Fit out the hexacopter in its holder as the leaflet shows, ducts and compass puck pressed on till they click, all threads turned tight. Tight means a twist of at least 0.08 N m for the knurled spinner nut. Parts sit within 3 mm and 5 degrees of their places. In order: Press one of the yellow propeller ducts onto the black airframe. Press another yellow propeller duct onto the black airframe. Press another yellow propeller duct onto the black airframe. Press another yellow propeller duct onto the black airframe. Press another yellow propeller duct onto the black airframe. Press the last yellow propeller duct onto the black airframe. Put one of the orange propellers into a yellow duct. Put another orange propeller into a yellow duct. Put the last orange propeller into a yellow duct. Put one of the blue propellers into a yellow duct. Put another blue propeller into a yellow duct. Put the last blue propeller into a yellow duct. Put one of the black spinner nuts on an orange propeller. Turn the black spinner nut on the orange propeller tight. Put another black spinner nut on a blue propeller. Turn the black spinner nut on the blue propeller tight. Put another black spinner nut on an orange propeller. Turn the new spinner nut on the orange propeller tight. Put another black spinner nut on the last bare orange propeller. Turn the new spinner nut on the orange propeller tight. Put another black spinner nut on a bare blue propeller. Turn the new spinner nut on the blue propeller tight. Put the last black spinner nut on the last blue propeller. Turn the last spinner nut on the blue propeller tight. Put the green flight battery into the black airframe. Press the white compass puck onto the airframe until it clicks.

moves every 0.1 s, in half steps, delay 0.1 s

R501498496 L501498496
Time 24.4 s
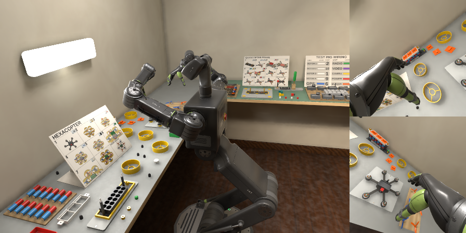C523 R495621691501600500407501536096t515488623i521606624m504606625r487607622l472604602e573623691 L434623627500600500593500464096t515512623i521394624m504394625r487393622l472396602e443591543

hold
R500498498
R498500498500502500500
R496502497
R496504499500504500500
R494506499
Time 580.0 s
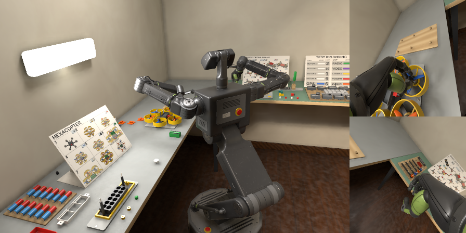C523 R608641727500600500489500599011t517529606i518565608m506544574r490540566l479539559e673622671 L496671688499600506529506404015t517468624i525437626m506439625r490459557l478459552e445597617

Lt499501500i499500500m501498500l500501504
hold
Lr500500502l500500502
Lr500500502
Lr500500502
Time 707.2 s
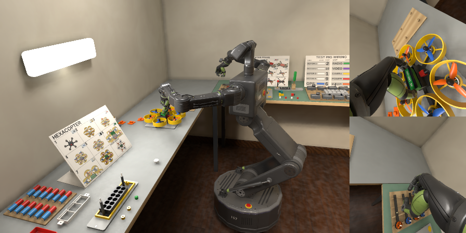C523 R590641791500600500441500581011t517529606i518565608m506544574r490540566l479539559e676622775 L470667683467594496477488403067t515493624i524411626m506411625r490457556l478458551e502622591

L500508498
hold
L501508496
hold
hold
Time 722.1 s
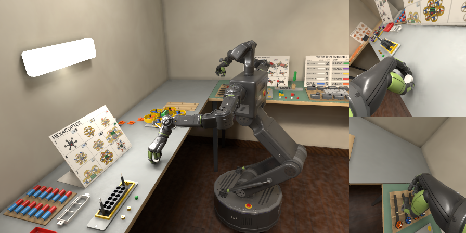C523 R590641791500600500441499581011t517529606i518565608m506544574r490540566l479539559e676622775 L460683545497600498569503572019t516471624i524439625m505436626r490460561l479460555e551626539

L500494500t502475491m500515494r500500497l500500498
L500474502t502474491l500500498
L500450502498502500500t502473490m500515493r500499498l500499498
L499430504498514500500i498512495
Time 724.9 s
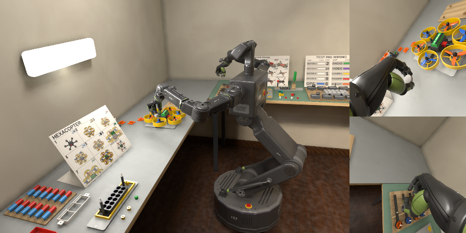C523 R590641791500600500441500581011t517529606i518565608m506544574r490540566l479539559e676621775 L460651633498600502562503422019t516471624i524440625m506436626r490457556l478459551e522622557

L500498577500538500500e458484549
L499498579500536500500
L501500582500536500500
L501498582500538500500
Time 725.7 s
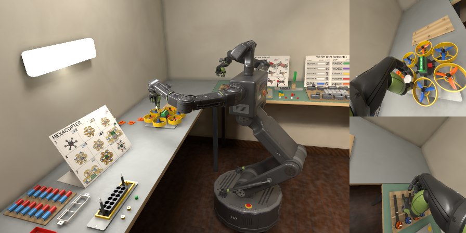C523 R590641791500600500441500581011t517529606i518565608m506544574r490540566l479539559e676622775 L460651667500600503513503401019t516471624i524440625m506436626r490457556l478459551e506619581

L502508578502538500500
L501522569502538500500e482504584
L501538557500534502500
L500544533500522502500t501470488m499518491
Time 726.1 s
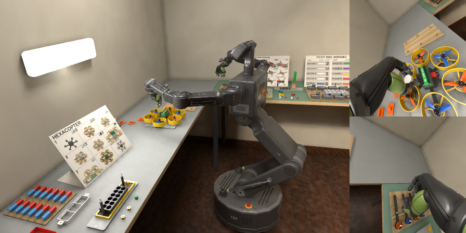C523 R590641791500600500441500581011t517529606i518565608m506544574r490540566l479539559e676621775 L460656685501600503481503402019t516471624i524440625m506436626r490457556l478459551e500620604

L500542510
L500524498502502500500
L501506496
hold
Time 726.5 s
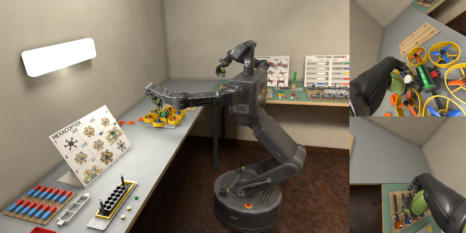C523 R590641791500600500441500581011t517529606i518565608m506544574r490540566l479539559e676621775 L460663687501600503477503403018t515471624i524440625m505436625r490457556l478459551e500623607

hold
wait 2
L503498496
L503498494
hold
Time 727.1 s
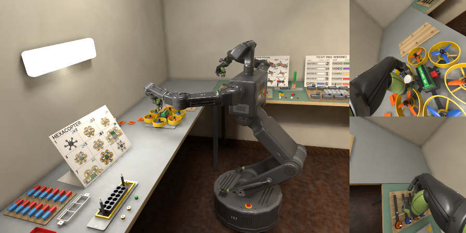C523 R590641791500600500441500581011t517529606i518565608m506544574r490540566l479539559e676621775 L460663686501600503477503403018t515471624i524440625m505436625r490457556l478459551e500624606

hold
hold
L508500500
L514502501
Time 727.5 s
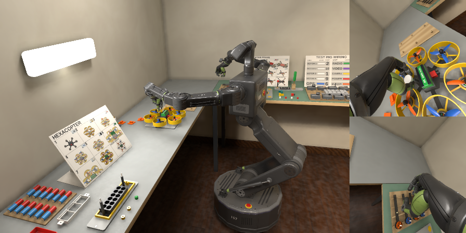C523 R590641791500600500441500581011t517529606i518565608m506544574r490540566l479539559e676621775 L460663686501600503477503403018t515471624i524440625m505436625r490457556l478459551e500624606

hold
L504500499
hold
hold
hold
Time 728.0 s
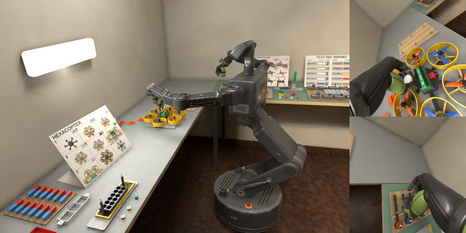C523 R590641791500600500441500581011t517529606i518565608m506544574r490540566l479539559e676621775 L462663686501600503477503403018t515471624i524440625m505436625r490457556l478459551e500624605

L501498496
L501502496
L500506498
L500506498
L500506498
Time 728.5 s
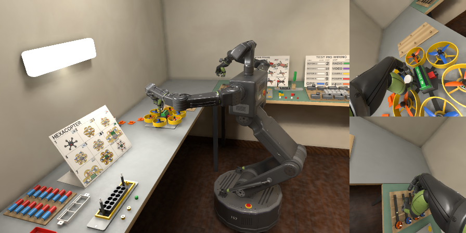C523 R590641791500600500441500581011t517529606i518565608m506544574r490540566l479539559e676621775 L462665686501600503477503403018t515471624i524440625m505436625r490457556l478459551e500624605

hold
hold
hold
L500498498
L500496498
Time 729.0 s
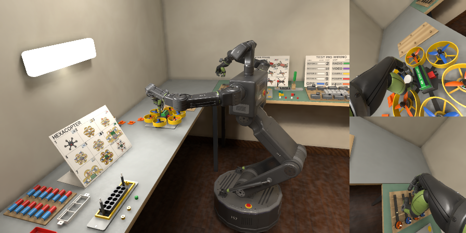C523 R590641791500600500441500581011t517529606i518565608m506544574r490540566l479539559e676621775 L462665686501600504477504403018t515471624i524440625m505436625r490457556l478459551e500625605

hold
L502496498
Lt500470488i497514495m501518491
L500496498
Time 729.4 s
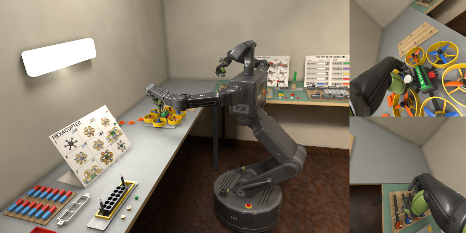C523 R590641791500600500441500581011t517529606i518565608m506544574r490540566l479539559e676621775 L462664686501600503477503403018t515471624i524440625m505436625r490457556l478459551e500625605

hold
hold
L502496500t504469488i498512495m498518492
L500496500502500500500
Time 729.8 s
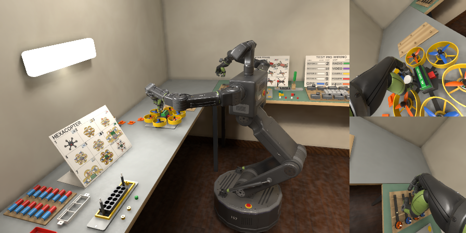C523 R590641791500600500441500581011t517529606i518565608m506544574r490540566l479539559e676621775 L462664686501600503477503403019t512472624i523441625m507436625r490457556l478459551e500625605

L500500498
L500504498
L502506498
L502506498
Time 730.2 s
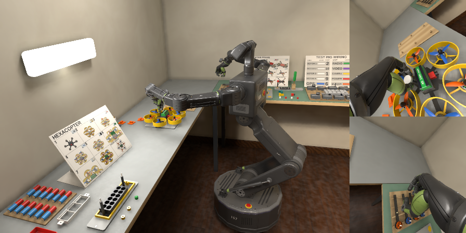C523 R590641791500600500441500581011t517529606i518565608m506544574r490540566l479539559e676621775 L461665687501600504477504403019t513472624i523440625m506436625r490457556l478459551e500625605

L500504498
hold
hold
L500502498t505469488m500518491
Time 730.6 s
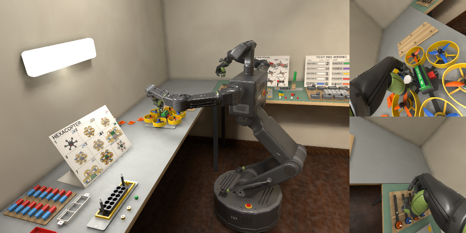C523 R590641791500600500441500581011t517529606i518565608m506544574r490540566l479539559e676621775 L462666687501600504477504403019t513472624i523440625m506436625r490457556l478459551e500625605

L500508498
L500510498
L501514496
L501518496
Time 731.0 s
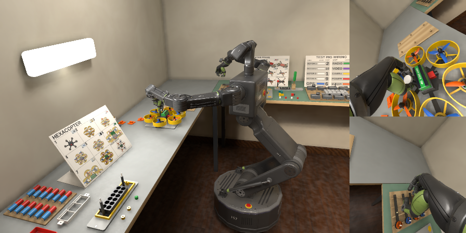C523 R590641791500600500441500581011t517529606i518565608m506544574r490540566l479539559e676621775 L462666687500600505477505403019t514472624i523440625m507436625r490457556l478459551e500626605

L501522496498500500500
L501522496
hold
Lt506468488i498512496
hold
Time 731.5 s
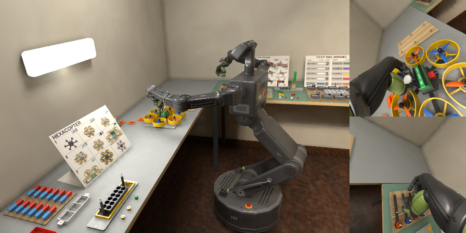C523 R591641791500600500441500581011t517529606i518565608m506544574r490540566l479539559e676621775 L462667687500600505477504403019t514472624i523441624m507436625r490457556l478459551e500626604

hold
L499514496
L499506496t504476492i499509497m499513495
Lt501492498i500503499m500505498
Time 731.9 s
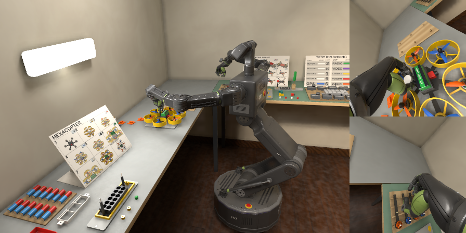C523 R591641791500600500441500581011t517529606i518565608m506544574r490540566l479539559e676621775 L462666687500600504477504403019t515472624i523441625m507436625r490457556l478459551e500626605

L501506496t499501500i500499500m500499500
Lt499503500i499497500m500497500
Lt499505500i499495500m500495500
Lt500509500i500487500m500490500r500500503l500500503
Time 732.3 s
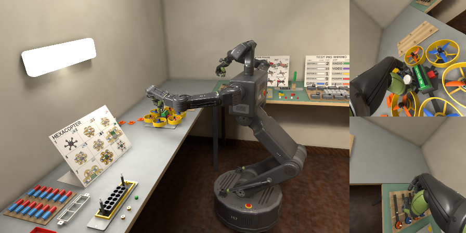C523 R590641791500600500441500581011t517529606i518565608m506544574r490540566l479539559e676622775 L462667687500600504477504403024t515475625i523438625m507433625r490457556l478459551e500626605

Lt500506500m500493500r500501504l500501503
Lt501502500i501493500r500502507l501502506
hold
Lr499500503l500500503
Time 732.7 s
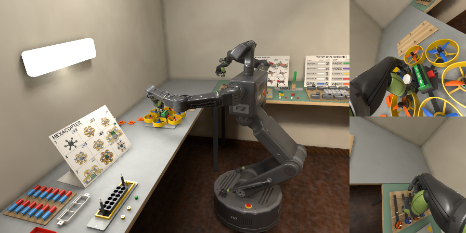C523 R590641791500600500441500581011t517529606i518565608m506544574r490540566l479539559e676621775 L462667686501600504477504403040t515481624i524426625m507426625r490459562l479460556e500626604

Lr500500502l500500502
Lr500500502l500500502
hold
Lr500501501
Lr500501501
L500496498
L500484498498500502500
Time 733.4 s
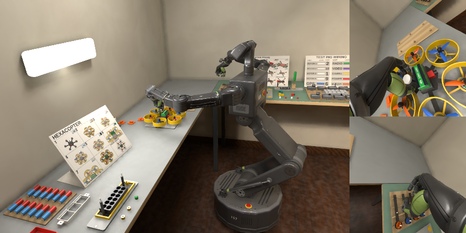C523 R590641791500600500441500581011t517529606i518565608m506544574r490540566l479539559e676621775 L462667686501600504477504403040t515480625i524426625m507426625r490460566l479461559e500626604

L500470500496500501500e499478506
L498470502496500501500
L493478503
L494488499498500500500
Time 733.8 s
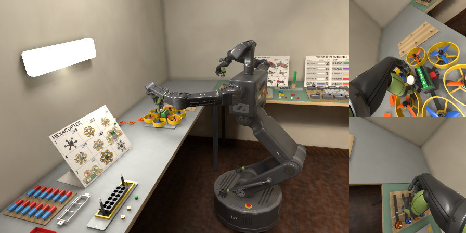C523 R590641791500600500441500581011t517529606i518565608m506544574r490540566l479539559e676621775 L461662687500600501477501403040t515480625i524426625m507426625r490460566l479461559e500623606

L498494498
hold
Lt500495500i500504501m499504501
hold
Lt500495500i500505500m500505500
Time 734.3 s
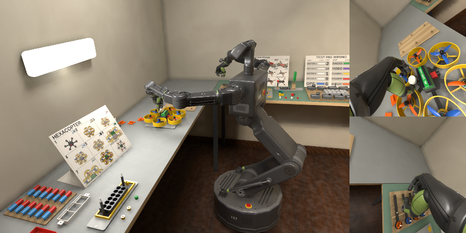C523 R590641791500600500441500581011t517529606i518565608m506544574r490540566l479539559e676621775 L460662687500600500477500403038t515479625i524427625m507427625r490460566l479461559e500622607

L500498498t500495500i500507500m500506500
Lt500496500i500507500m500506500
Lt500496500i500506500m500506500
Lt500496500i500507500m500506500
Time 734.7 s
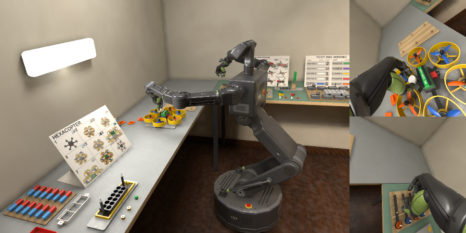C523 R590641791500600500441500581011t517529606i518565608m506544574r490540566l479539559e676621775 L460662687500600500477500403023t515473625i524435626m506434626r490460566l479461559e500622607

Lt500496500i500507500m500506500
Lt499495500i500507500m500506500
Lt499495500i500507500m500506500
Lt500495500i500506500m500506500
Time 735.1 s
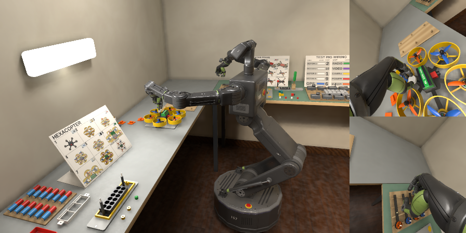C523 R590641791500600500441500581011t517529606i518565608m506544574r490540566l479539559e676621775 L460662687500600500477500403011t515468625i524443626m506441626r490460566l479461559e500622607

Lt500495500m500506499
Lt500495500i499503499
Lt500495500
Lt500498499
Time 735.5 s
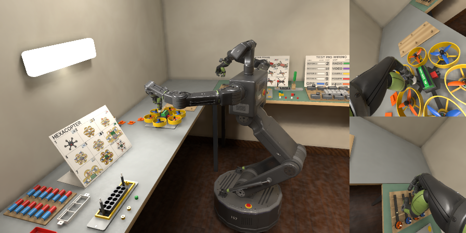C523 R590641791500600500441500581011t517529606i518565608m506544574r490540566l479539559e676621775 L460662687500600500477500403000t515462625i524449626m506449625r490460566l479461559e500622607

Lt501489496i499505498m500505498r500500499l500500499
Lt503476489i497512495m499512494r500500497l500500497
Lt503474488i496513494m499512493l501500497
L500504498t502484493i497508496m498507496r500500497l501499497
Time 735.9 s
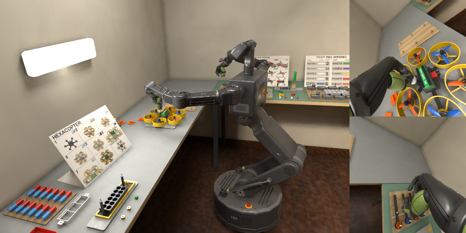C523 R590641791500600500441500581011t517529606i518565608m506544574r490540566l479539559e676621775 L460662687500600500477500403000t515457623i524451625m507451624r490460565l478460558e500622607

L500508498t501494498i499503499m500502499r500500497l501499498
L500510498t501501500i501500500m502499501r500500497l500500498
L500514498r500500497l500500498
L502520498t502485493i499506497m499507496r500499498
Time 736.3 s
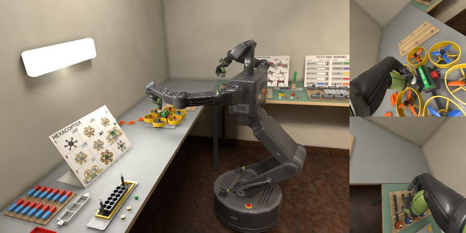C523 R590641791500600500441500581011t517529606i518565608m506544574r490540566l479539559e676621775 L460662687500600501477501403000t515458623i523451625m506450625r490460561l479460555e500623608

L501524496t504471484i496513493m499514491
L501530496t506464478i495517491m499517489r499499499l500499499
L501534494t506466480r499499498l500499498
L500532492
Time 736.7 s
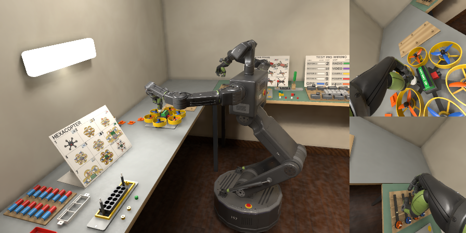C523 R591641791500600500441500581011t517529606i518565608m506544574r490540566l479539559e676621775 L461663688500600502477502403000t515453621i523454623m505453623r490459559l479459553e500624608

Li495515492r500499498
Lr500499499
Lr500499499
L496528491r500499499
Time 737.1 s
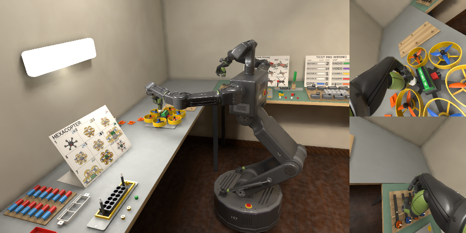C523 R591641791499600500441499581011t517529606i518565608m506544574r490540566l479539559e676621775 L461663688500600502477502403000t514453621i523454623m505453623r490458557l478459552e500624608

L498518491r500499499l500499499
L498508491t504476486i497511494m499512493r500499498l500499498
L498498491t502483491i498507497m499508496r500499498
L497490493498500502500t501491495i501505498m499504498r500499498l500499498
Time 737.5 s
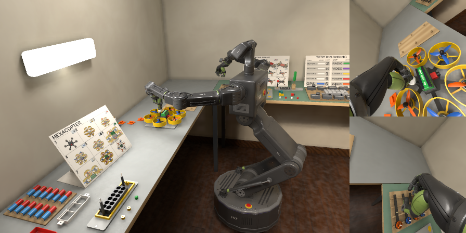C523 R590641791500600500441500581011t517529606i518565608m506544574r490540566l479539559e676621775 L461663687500600501477501403000t513453621i520451625m505453623r490457555l478458550e500623608

L498490498t501500499i503502500m500499501r500499498
Lt500506501i501498501m502496502r499499500l500499500
Li500498501m501497502r500501503l501501503
Lt499504501r500501504l501502504
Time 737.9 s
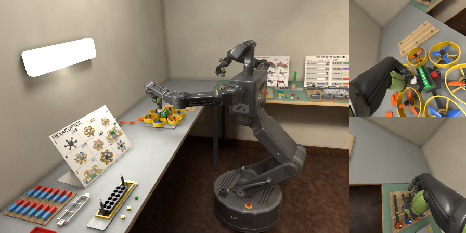C523 R590641791500600500441500581011t517529606i518565608m506544574r490540566l479539559e676621775 L460662687500600500477500403000t515455621i525450626m504451625r490456555l478457550e500623608

L500494498t499504501i501499500m500498501r500501502l501501502
L500476498t498514503i503490502m500488503r500501502l500500502
L503454496t498534504i503470504m499468505r500503504l501502505
L510430488t500543502i502456502m501457501r500501505l501502507e501464494
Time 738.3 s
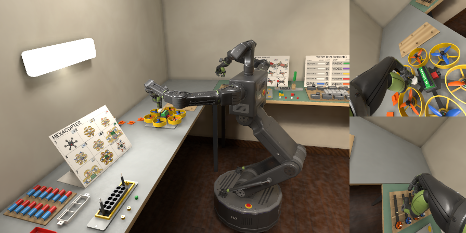C523 R590641791500600500441500581011t517529606i518565608m506544574r490540566l479539559e676621775 L460658687500600500477500403005t513464623i526446627m504443627r490458558l478458553e500622608

L519418477t501533499i498463498m501466497r500501504e506458479
L530422459l500501503
L544438441i497493497m501495498r500500502
L554458429i499496498r500500502
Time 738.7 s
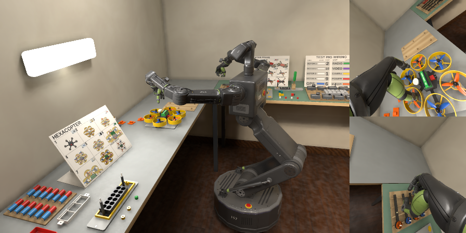C523 R590641791500600500441500581011t517529606i518565608m506544574r490540566l479539559e676622775 L465642681499600500477500403082t514502624i525407628m505403626r490460563l479461559e501614603

L559478424i500496498r500500502
L562490420t501500501i500496498r500500502
L561496422500500498500t501499501i500497498m501501500e535510411
L559500424i500497498e537506420
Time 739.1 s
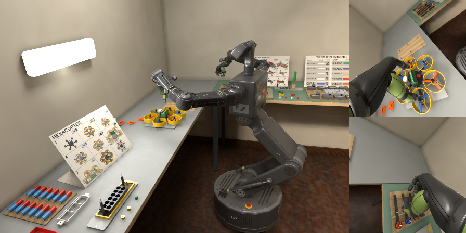C523 R590641791500600500441500581011t517529606i518565608m506544574r490540566l479539559e676622775 L478638664499600500477500403083t515503624i524408628m506403626r490460566l479461560e506615584

L554500431i500496497
L543500445
L529498463
L514498482
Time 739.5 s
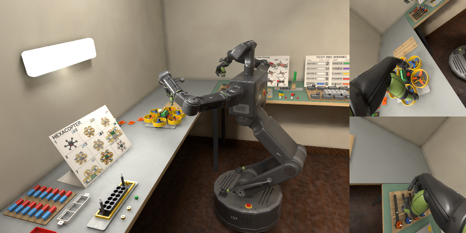C523 R590641791500600500441500581011t517529606i518565608m506544574r490540566l479539559e676621775 L489638650499600500478500403083t515502624i524405626m507404626r490460566l479461560e514617568

L503498494
hold
hold
hold
hold
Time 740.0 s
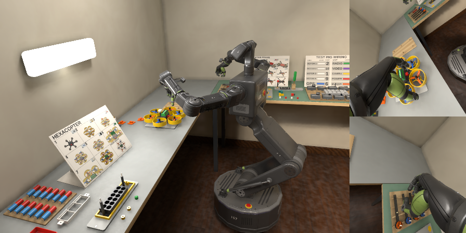C523 R590641791500600500441500581011t517529606i518565608m506544574r490540566l479539559e676621775 L490638649500600500477500403084t515502624i524404625m507404626r490460566l479461560e515617566

L502500500
L502500502
hold
hold
hold
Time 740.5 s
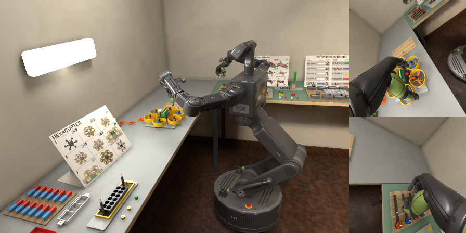C523 R590641791500600500441500581011t517529606i518565608m506544574r490540566l479539559e676621775 L490638649500600500477500403084t515502624i524404625m507404626r490460566l479461560e515617566

L500498498
hold
hold
hold
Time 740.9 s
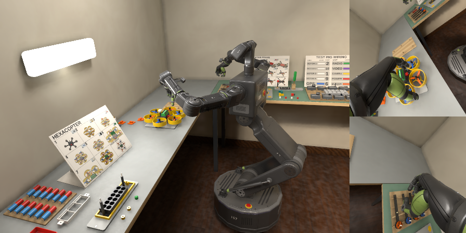C523 R590641791500600500441500581011t517529606i518565608m506544574r490540566l479539559e676621775 L490638649500600500477500403084t515502624i524404625m507404626r490460566l479461560e515617566

hold
hold
